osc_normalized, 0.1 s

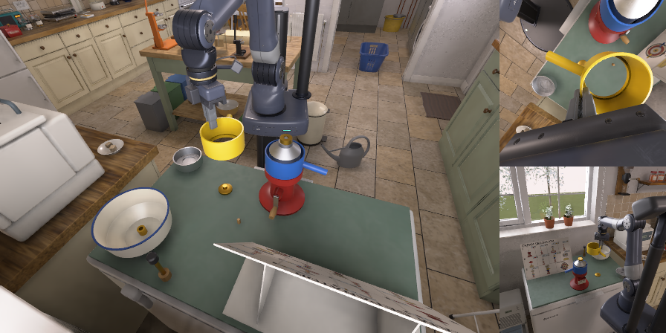R 476 -125 300, -1 -1 -100, 72 69 -1, 4. Base. Camera 991 58 645, -71 -12 -69, -12 99 -5

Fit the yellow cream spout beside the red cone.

[0.014, 0.047, 0.038, 0.009, -0.012, 0.118, 1.00, 0.000, 0.000, 0.000]
